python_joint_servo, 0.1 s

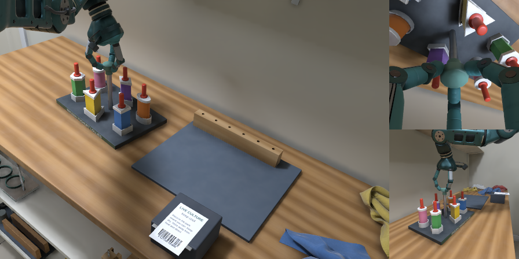R joints -32 60 34 -33 -108 -59, 594 255 182, 12 9 -99, 5 99 10, 31, tips 0 -23 151, 20 12 151, -21 12 152. Torso joints 790. Base. Camera -79 -485 711, 68 41 -61, 58 -81 10
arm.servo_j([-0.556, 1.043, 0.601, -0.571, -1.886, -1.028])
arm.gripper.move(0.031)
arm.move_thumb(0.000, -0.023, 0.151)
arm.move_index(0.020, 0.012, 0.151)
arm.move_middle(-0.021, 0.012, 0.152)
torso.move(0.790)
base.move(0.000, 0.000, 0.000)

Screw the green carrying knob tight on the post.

arm.servo_j([-0.553, 1.049, 0.587, -0.561, -1.884, -1.012])
arm.gripper.move(0.016)
arm.move_thumb(0.000, -0.019, 0.149)
arm.move_index(0.014, 0.009, 0.149)
arm.move_middle(-0.015, 0.008, 0.149)
base.move(0.000, 0.000, -0.001)
